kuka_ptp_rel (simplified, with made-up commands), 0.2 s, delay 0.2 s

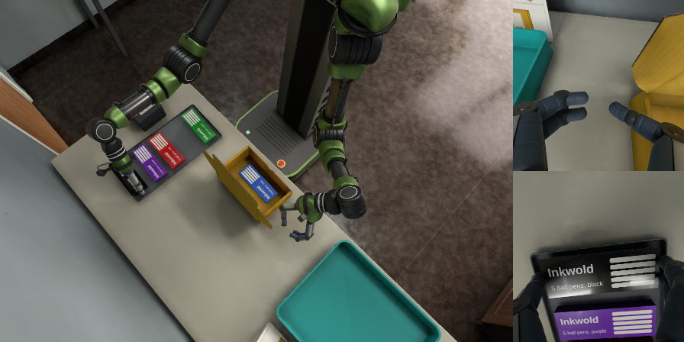R joints -4 49 50 39 -85 97, 770 -101 819, 15 0 -99, -8 -100 -1, 126, tips 0 -82 140, 12 86 139, -12 88 138. L joints 47 10 117 68 -114 62, 513 438 903, 72 -2 -69, -2 -100 1, 26, tips 0 22 130, 12 -21 130, -12 -22 130. Torso joints 498. Base. Camera 707 471 1943, -24 -22 -94, -72 70 2

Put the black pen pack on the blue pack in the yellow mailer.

R: PTP_REL {A1 0.10, A2 0.10, A3 -0.28, A4 0.27, A5 0.01, A6 -0.28}
R: SET_thumb({thumb_x 0.0, thumb_y 4.0, thumb_z 2.1})
R: SET_index({index_x 0.0, index_y 4.5, index_z -1.2})
R: SET_middle({middle_x 0.0, middle_y 3.1, middle_z -1.4})
L: GRIP(26.9)
